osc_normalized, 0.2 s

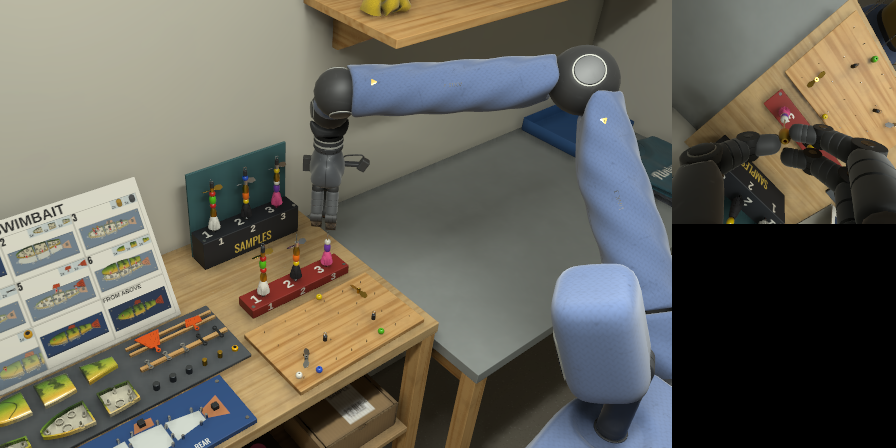R 806 -64 1034, 0 0 -100, -79 62 0, 3, tips 0 -15 159, 15 15 161, -15 7 158. Base. Camera -211 671 1937, 65 -49 -59, -57 -82 5

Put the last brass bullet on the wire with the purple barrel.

[-0.001, 0.000, -0.028, 0.000, 0.000, 0.000, 1.00, 0.000, 0.000, 0.000, 0.000, 0.000, 0.000, 0.000, 0.000, 0.000, 0.000, 0.000, 0.000]
